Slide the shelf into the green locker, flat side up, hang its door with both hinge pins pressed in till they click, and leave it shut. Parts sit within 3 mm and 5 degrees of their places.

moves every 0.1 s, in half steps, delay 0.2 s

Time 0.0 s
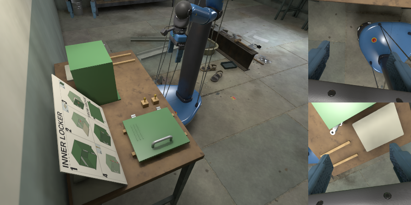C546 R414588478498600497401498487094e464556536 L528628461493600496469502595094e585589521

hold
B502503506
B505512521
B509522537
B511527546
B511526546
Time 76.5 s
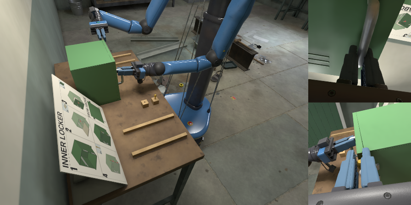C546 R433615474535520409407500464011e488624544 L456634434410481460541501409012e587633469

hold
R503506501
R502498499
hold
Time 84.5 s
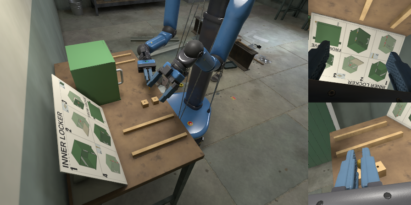C546 R495645431519520404402501481011e529634554 L502629389437570466549501413094e585632457

R433486580500494500500
R432484580500494500500
R432486580500494500500
R431488579501494502500
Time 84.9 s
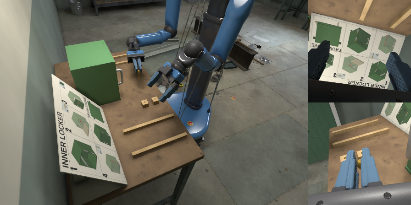C546 R480642449523520405403500477011e530634554 L502629389437570466549501413094e585632457

R427488576500492500500
R423492571500492500500
R419496567500492500500
R416500561500490500500
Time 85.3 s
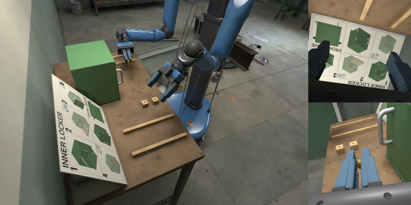C546 R465639467527520406404500472011e523634551 L502629389437570466549501413094e585632457

R420500555500490500500
R434500544503494501500
R454500530503496501500
R476500515
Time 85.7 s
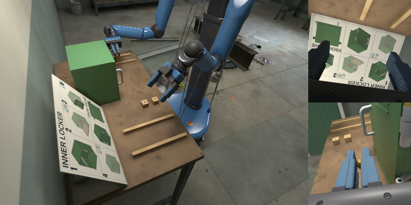C546 R447639481534519408406500466011e506631549 L502629389437570466549501413094e585632457

hold
hold
hold
hold
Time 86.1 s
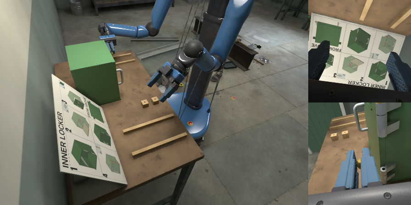C546 R440639485535521409407500464011e499629549 L502629389437570466549501413094e585632457

hold
R499500498
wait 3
R491498486
R481498474498498501500
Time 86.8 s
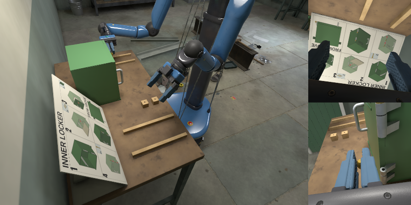C546 R440639484535521409407500464011e499629549 L502629389437570466549501413094e585632457

R478498468
R477500469
R479498470
R482498475499500503500
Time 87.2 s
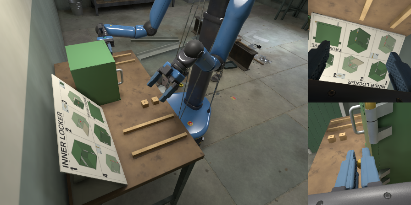C546 R437639480536520409407500463011e495628547 L502629389437570466549501413094e585632457

R490502487
R498504496
R500510500
R500516500
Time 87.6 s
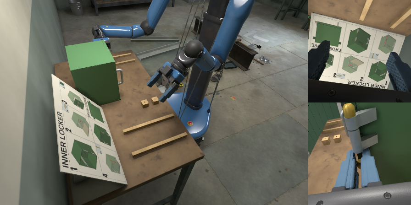C546 R433639474536520409407498463011e490625545 L502629389437570466549501413094e585632457

R500520500
R500524500
R500526500
R500528500
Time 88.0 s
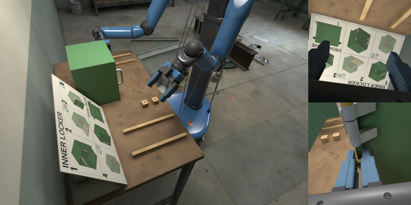C546 R433643474536520409407498463011e490625545 L502629389437570466549501413094e585632457

R500532500
R500532500
R500538500
R499534498
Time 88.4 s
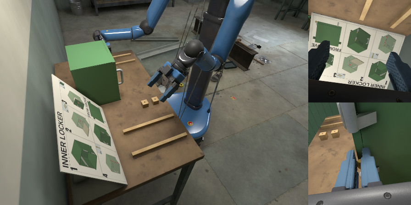C546 R433647474536519409407498463011e489625545 L503629389437570466549501413094e585632457

R502524499
hold
R502504499
R501498497
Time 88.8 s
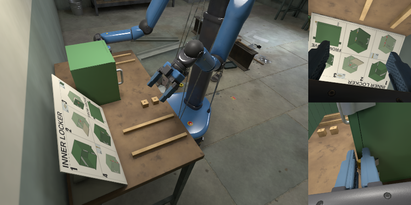C546 R433652474536519409407498463011e488625544 L503629389437570466549501413094e585632457

hold
hold
R500496500
hold
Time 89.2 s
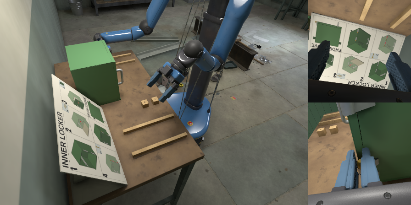C546 R433652474536520409407499463011e489625544 L502629389437570466549501413094e585632457

R500496500500500500518
hold
hold
hold
hold
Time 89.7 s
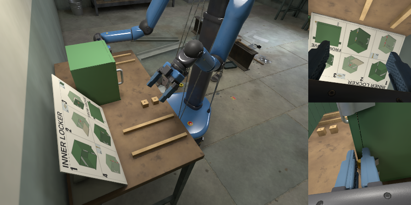C546 R433652474536520409407499463018e489625544 L502629389437570466549501413094e585632457

R502502499
R499500503
R493494519
R488486536500502500500
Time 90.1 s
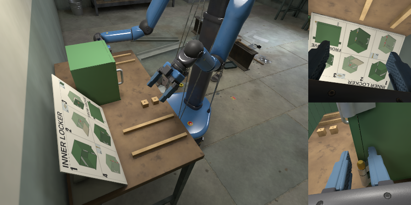C546 R433652474536520409407499463029e489625544 L502629389437570466549501413094e585632457

R489480547504506500500
R494478554511512499540
R507478552521522501540
R519476551528532503540
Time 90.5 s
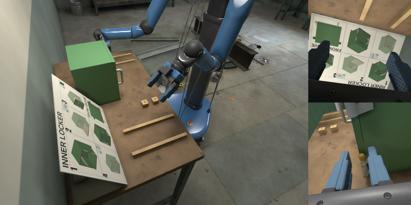C546 R431648483533522408406499466029e489625547 L502629389437570466549501413094e585632457

R527474549529538502540
R528474551531538501540
R526474552532536503540
R523476549528534503531
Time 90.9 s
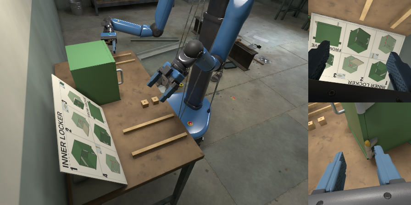C546 R435643494509542410400503491055e506631551 L502629389437570466549501413094e585632457

R518480538522528501500
R513486527516518501500
R506494513509508500500
hold
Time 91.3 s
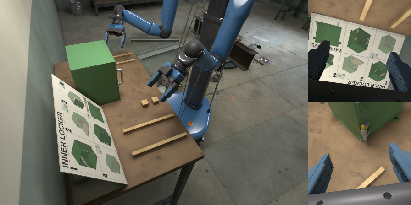C546 R440638504488559421401501516093e520634553 L502629389437570466549501413094e585632457

R500500500500500500500
hold
hold
hold
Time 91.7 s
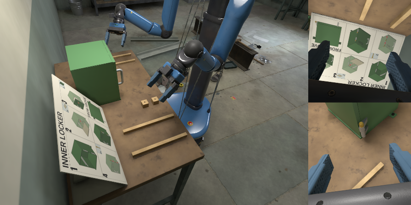C546 R440638505486561422402500518093e522634553 L502629389437570466549501413094e585632457

hold
hold
hold
hold
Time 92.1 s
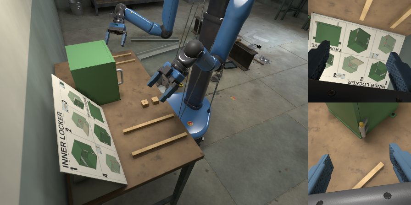C546 R440638505486561422402500518093e522634553 L502629389437570466549501413094e585632457

hold
hold
hold
hold
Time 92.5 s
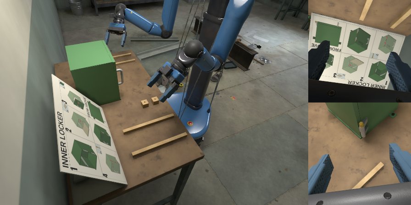C546 R440638505486561422402500518093e522634553 L502629389437570466549501413094e585632457

done
